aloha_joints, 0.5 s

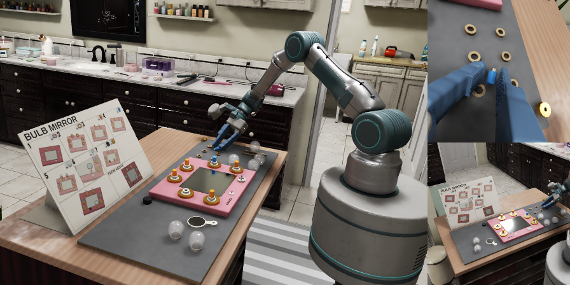R joints 14 56 84 56 60 34, 672 25 36, 11 71 -70, 99 -1 16, 23. Torso joints 199. Base. Camera -321 1061 609, 65 -67 -37, -70 -71 6
[0.241, 0.977, 1.474, 0.974, 1.044, 0.601, 0.25, 0.199, 0.000, 0.000, 0.000]

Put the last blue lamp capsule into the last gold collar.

[0.236, 0.978, 1.473, 0.976, 1.048, 0.585, 0.25, 0.200, 0.000, 0.000, 0.000]
